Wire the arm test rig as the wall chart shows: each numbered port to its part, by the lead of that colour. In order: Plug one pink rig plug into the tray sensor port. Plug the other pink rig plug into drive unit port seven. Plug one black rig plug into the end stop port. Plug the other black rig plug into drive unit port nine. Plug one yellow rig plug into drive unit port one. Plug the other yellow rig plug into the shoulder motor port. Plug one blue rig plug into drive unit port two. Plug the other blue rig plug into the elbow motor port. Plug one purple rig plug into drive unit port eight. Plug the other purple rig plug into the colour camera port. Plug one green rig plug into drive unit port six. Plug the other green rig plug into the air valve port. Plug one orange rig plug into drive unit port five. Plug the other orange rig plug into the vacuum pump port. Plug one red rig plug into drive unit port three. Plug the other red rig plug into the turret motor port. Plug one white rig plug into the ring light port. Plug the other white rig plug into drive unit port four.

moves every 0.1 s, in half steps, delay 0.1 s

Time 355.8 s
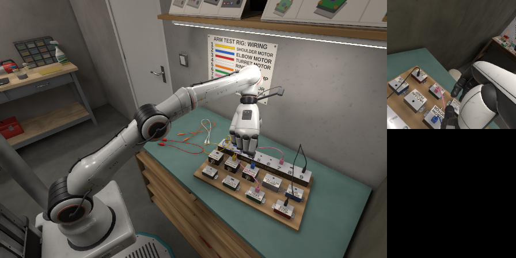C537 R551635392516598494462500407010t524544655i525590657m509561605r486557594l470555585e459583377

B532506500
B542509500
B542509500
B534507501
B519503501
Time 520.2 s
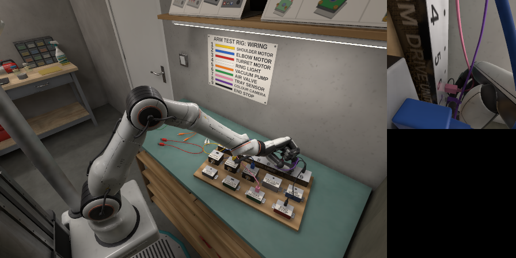C537 R599663393572553454557493582000t521555653i527581657m509564589r486561579l469560572e463562363

hold
R497520490
R497520490
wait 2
R496514493
R497508495
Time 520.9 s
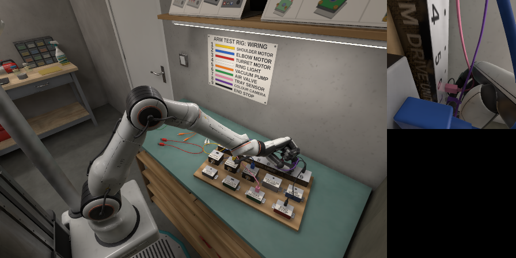C537 R599663393572553455557493582000t521555653i527581657m509564589r486561579l469560572e463561363

R497502499
R497496499500500500500
R497496499
hold
hold
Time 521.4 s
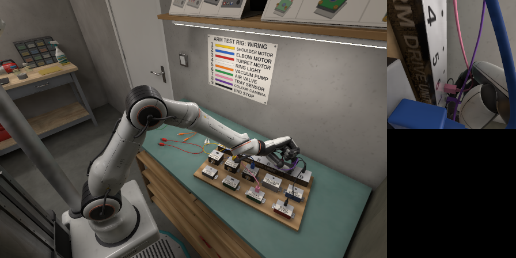C537 R599663393571553454557493582000t522555653i527581658m509564589r486561579l469560572e462561363

hold
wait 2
R498498501
hold
hold
Rt505519490l500500501
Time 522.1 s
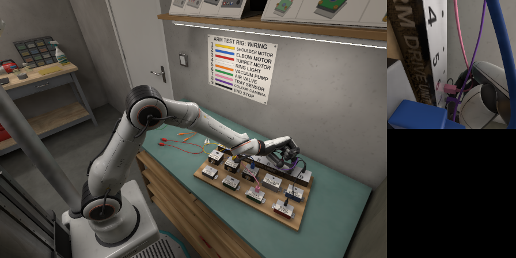C537 R599663393571553454557493582000t522555654i527581658m509564589r486561579l469560572e462561363

Rt504514493i502483490m500499503r500499502l501499502
Rt503503498i500494496m500499508r500499506l502497507
Rt502495501i498503499m500496512r500495510l502495509
Rt503494501i499504499m500498511r500497511l501498509
Ri499504499m500500504l500499506
Rt501497501m499501503r500500503
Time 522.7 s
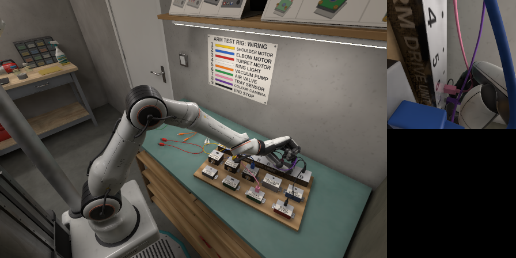C537 R599663393572553454557493582001t524549654i526584656m509560602r486557591l470555582e462561363

Rt500499500m499501503r500500502l500500502
Rt500501500i500500501
Rm500501502
Ri500499500
R497494499496500502500
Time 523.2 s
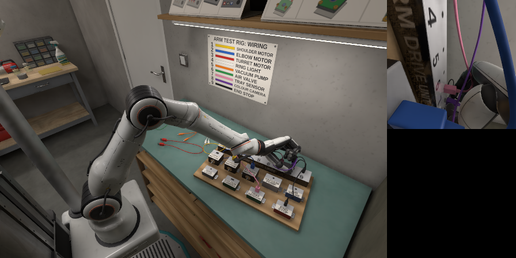C537 R599663393572553454557493582003t525549655i525586657m509561605r486557594l469555585e462561363

R498492501494502505500
R499492503494502505500
R499494503496500505500
R498496501496500502500
hold
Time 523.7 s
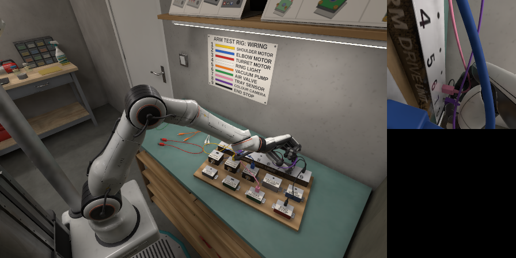C537 R599661394569553452558499582003t525549655i525585657m509562605r486557594l469555585e461561364

R497498499
hold
Rt499502500i500497500
R501498497502500504500t499504500i500495500
R502496495505500504500t500504500
R500496496t500504500i500495500
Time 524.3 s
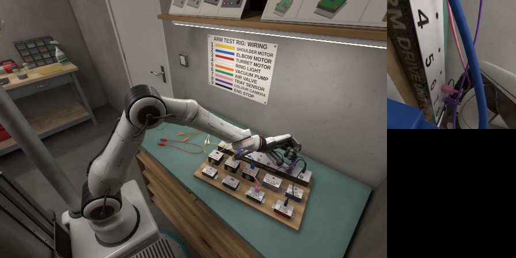C537 R599661394568555452558500582000t524551655i525583657m509562605r486557594l469555585e461561364

Rt501503498i501496498r500500499l501500499
Rt502511494i503488493m500500496r500501496l501501497
Rt503519489i504480488r500500496l501501496
Rt503521489i504479488m500500495r500500496l501501496
Rm500500495r500500496l501501496
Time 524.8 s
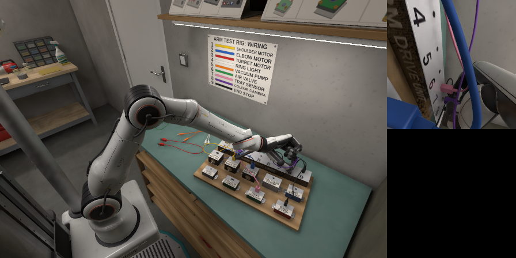C537 R599661393568555452558499581000t525553654i528581656m509562602r486557590l470556582e461561363

Rr500500496
Rm500500496r500501496l500501497
Rt503521489m500500496r500501496l500500497
hold
Rm500500496r499501496l500501497
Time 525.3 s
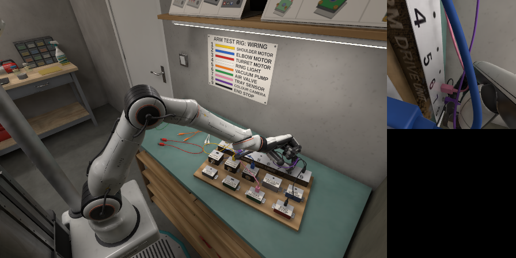C537 R599661393568555452558499581000t524553654i526581657m509562595r486558584l470557576e461561363

R501498497m500501496l500501497
hold
Rm500502498r500502498l500501498
hold
hold
Rt503517491i504483490m500500499r499502499
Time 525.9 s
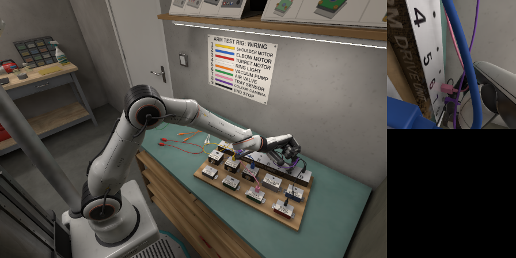C537 R599661393568555452558499582000t524553654i526581657m509564590r486560580l469559572e461561363

R499500498t502514493i503485492
Rt501512494i501487493
R495504498t501510495i498489494
R493502499t501509496i501490495
Rt502508496
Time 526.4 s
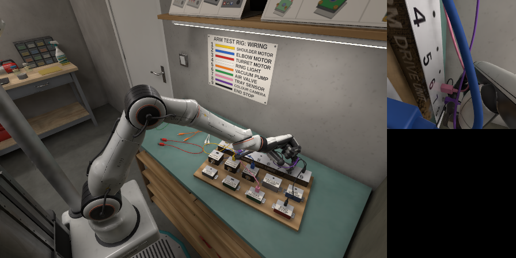C537 R599661393568555452558499581000t524553654i526581657m509564589r485561579l469560572e461561363

Ri501491496
R497502499t501507497
Ri501492496
R497502499
Rt501509496i502490495m500500501l501500501
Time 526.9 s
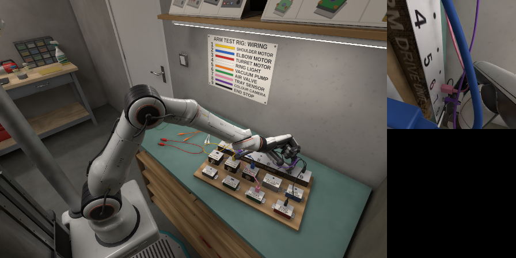C537 R599661393568555452558499581000t524553654i526581657m509564589r485561579l469559572e461560363

Rt502516492i503484491m500500502r500499501l501499501
R496502500t503521489i504479488
Rm500501500
R495504498m500500499r500501499l500501500
R495506498l500501499
R495508498
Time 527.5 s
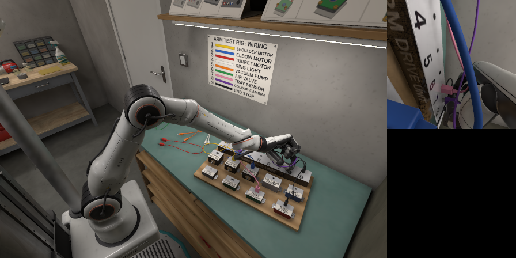C537 R598661394568555452558498581000t524554654i528581657m509564590r486561580l469559573e461560363

R494510497
R494512497
R495514496
R495514496
R494516497
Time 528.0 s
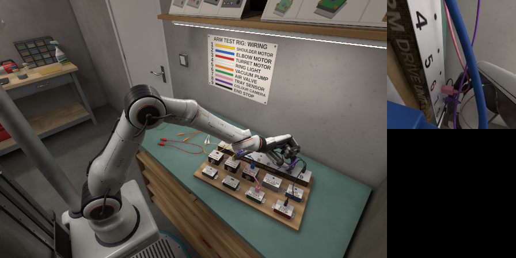C537 R599662394569555452558498581000t523554654i528581657m509564589r486561580l468560572e461561363

R494518497
R493518495
R492518493
R495520494
R496522493
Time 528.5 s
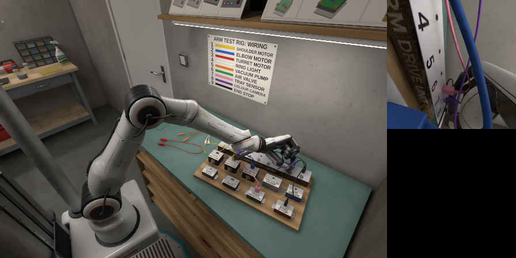C537 R598662394569555452558498581000t522555654i528581657m509564589r486561580l468560572e461561363

R495524494
R494524497
R493524495
R494526492
R494528492
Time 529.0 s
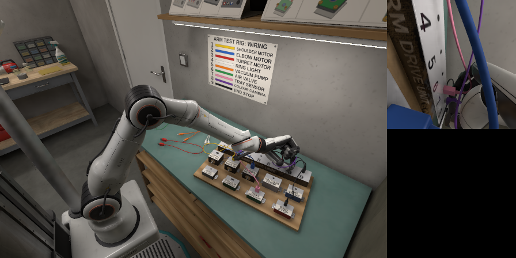C537 R598663394569555452558498581000t520555653i528582657m509564589r486561580l468560572e462561364

R496528493
R499500498500500500500
R499498498
hold
hold
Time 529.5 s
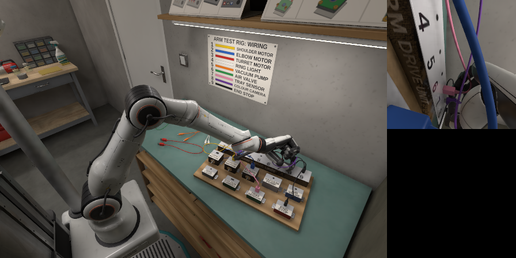C537 R598663394568555452559497581000t521555653i528581658m509564589r486561580l468560572e461561364

R499502498
hold
Ri502478487
Rt506517492i502480488m500500501r500500501l501499501
R499500498500500500500t504507496i500490493m500499507r500500504l500500504
R499498498t504497500i499501498m500501510r500497511l501497509
Rt504494501i500504499m500499513r500497512l501497510
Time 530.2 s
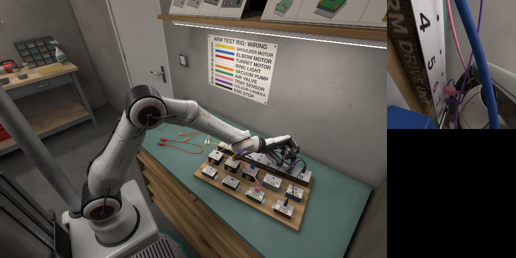C537 R598663394568555452559497581000t520554654i526581657m509563591r486561581l469559574e462561364

R498496496504500498500t504494502i499505500
R500492496510500497500m500498506r500499504l501499504
R502492495512498496500
R501494497510498497500t500501500i500499500
R501496497i500499500
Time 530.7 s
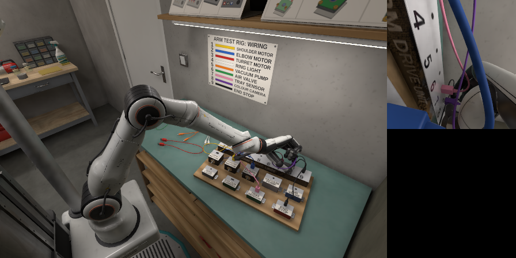C537 R599662393570557456558492581005t525547655i525586657m509561605r486557593l470555584e461560362

R499496498504500498500
Rt499500500
hold
R499498498
Rt500505500i501495500
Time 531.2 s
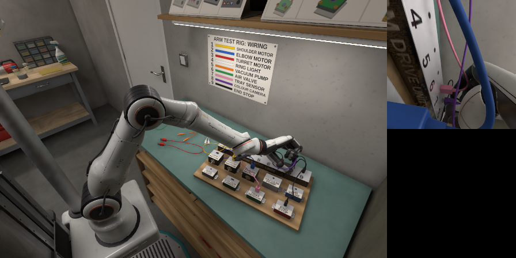C537 R599662393570557458558489581004t524548655i525585657m509561605r486557594l470555584e461560362

hold
Ri500495500
Rt500500499i500499499
Rt501508495i501491495m500501497r500500498l500500498
Rt502517491i503484491m500499495r500500496l501500496
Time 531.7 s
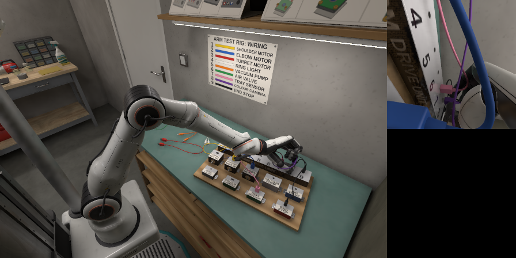C537 R599662393570557458558489581000t524551655i526582657m509561605r486557594l470555584e461560362

Rt503521489i504480489m500500495r500500496l501501496
Rm500500495r500500496l501501496
Rm500500495r500500496l501501496
Rm500500496r500501496
Rt503521489i503481489m500500496r500501496l500501497
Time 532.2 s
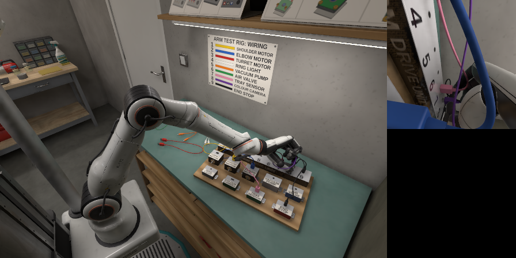C537 R599661393570557458558489581000t525553654i527580656m509561597r486557587l470557578e461560362

Rm500500496r500501496l500501497
R499502498m500500496r500501496l500501497
R497504499m500501496r500501496l500501497
R497506499
R497508499m500502498r499502498l500501498
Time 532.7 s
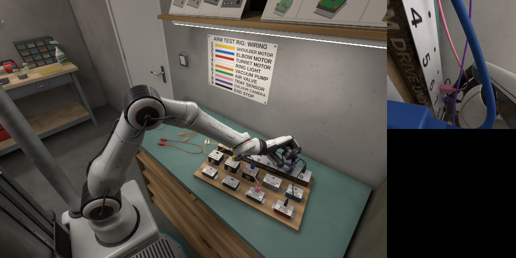C537 R599661393570557458558488581000t524553654i527580656m509562591r486558581l469558573e461560362

R496510497
R496512497
R496514497
R496516497
hold
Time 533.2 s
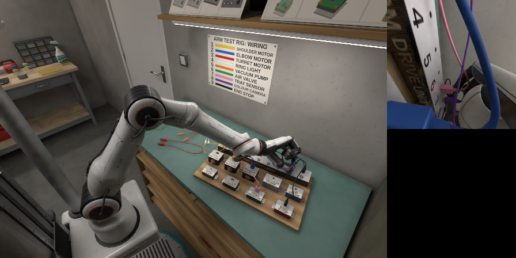C537 R599662393570557458558488581000t524553654i527580656m509564589r486560580l469559572e461560362

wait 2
R496516497
hold
R496518497
hold
R495520496
hold
R495522496
hold
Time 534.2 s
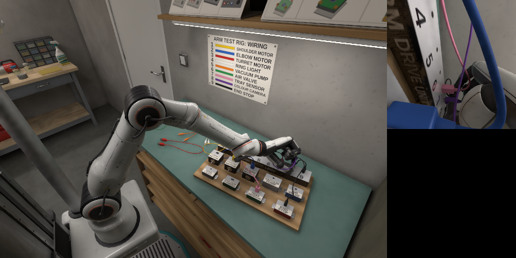C537 R599662393571557458558488581000t523554654i527580656m509564589r486560580l469559572e462561362

R496520497
hold
R495518496
R495520496
hold
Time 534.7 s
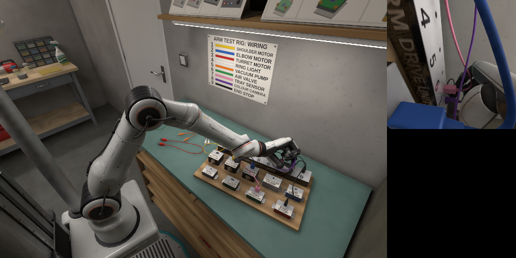C537 R599663393571557458558488581000t523554653i527580656m509564589r486560580l469559572e462561362

hold
R496508497t504519490r500501500
R499500498t503512494i501487492m500499504r500499502l501499502
R499498498t502499499i499500498m500497510r500499505l501498505
Rt501491501i498508500m499500511r500497511l501497510
Rt501490502i498509501m499500512l501498507
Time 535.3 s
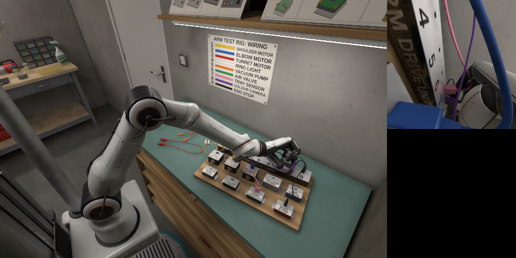C537 R599663393570558458558489581000t523552653i526581655m509561596r486559583l469557575e462561362

R497496499t501491502i498509501r500499506l500499503
R487486505t500497500i499503500m500500503r500500503l500500503
R477470512m500500501r500500503
R473450514t500501500i500499500
R479436511501502502500t500501500i500499500l501500502
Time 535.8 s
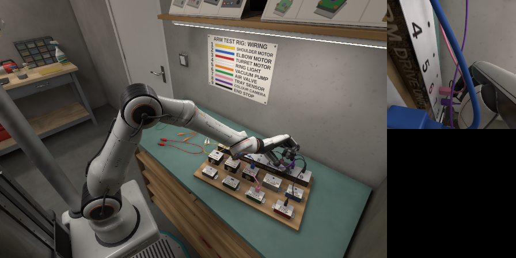C537 R596659395570557458558488581011t524543654i525590656m509562605r486557593l469556583e459559362

R487434505509508504500
R495440503515516508500
R498452501521520510500
R500468500524524512500
R503478496527526513500
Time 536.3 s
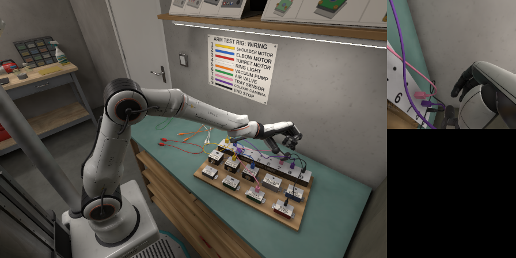C537 R593645396562567458568483571010t524544655i525590657m509562605r486557594l470556585e451554360

R504484498530528514500
R503486496532530515500
R501484497534532514500
R502482495535534516500
R502482495539536518500
